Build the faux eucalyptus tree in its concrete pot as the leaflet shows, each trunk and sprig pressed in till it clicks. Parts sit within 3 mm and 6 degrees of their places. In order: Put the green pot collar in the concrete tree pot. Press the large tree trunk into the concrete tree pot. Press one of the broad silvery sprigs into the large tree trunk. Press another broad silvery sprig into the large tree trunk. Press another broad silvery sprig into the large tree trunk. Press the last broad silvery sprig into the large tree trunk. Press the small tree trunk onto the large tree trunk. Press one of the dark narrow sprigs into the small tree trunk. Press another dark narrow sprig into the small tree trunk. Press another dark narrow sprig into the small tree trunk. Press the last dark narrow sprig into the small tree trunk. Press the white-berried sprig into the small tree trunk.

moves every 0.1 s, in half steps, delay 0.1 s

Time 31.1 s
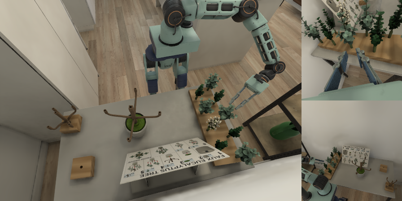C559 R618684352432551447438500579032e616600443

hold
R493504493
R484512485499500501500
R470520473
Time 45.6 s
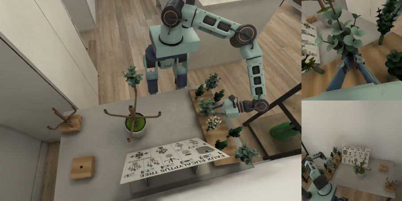C559 R575697345414551510512500599012e608611405

hold
R500488500
R500474500
R499456499
R492440497
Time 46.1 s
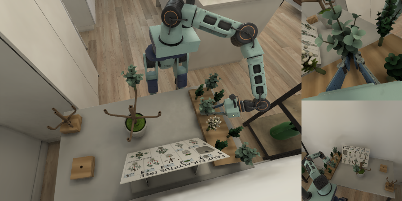C559 R574693345414551510512500599012e609607406

R479422492500506500500
R464410487500510503500
R453410483501512501500
R446416481501510501500
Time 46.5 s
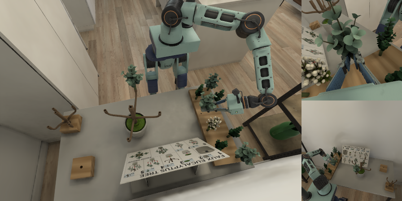C559 R569676343415551514517500599012e608593406

R436420479501510501500
R429426477500510503500
R425432476501508504500
R419436473503506503500
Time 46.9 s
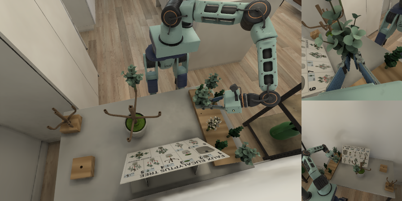C559 R552657338416550522525500597012e605583401

R415444471501504501500
R412450471500504503500
R412454471
R413458468501502501500
